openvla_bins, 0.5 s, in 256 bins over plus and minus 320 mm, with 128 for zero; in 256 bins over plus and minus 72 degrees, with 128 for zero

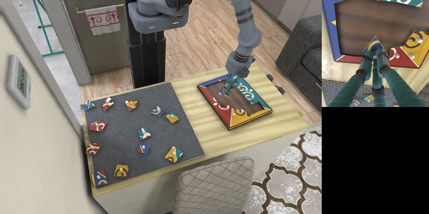R 326 -88 1101, -8 62 78, 95 28 -12, 11. Base. Camera 921, 0 -59 -81

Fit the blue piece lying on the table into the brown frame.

140 104 155 125 157 177 1 128 128 128
